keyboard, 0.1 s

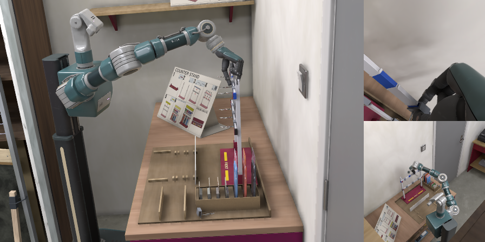R 158 506 1675, -6 96 -28, 100 4 -7, 2, tips 15 35 124, 16 58 125, 7 45 62, -10 43 56, -22 42 51. Base. Camera 903, -3 36 93, 100 8 0

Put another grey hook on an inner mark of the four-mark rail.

-
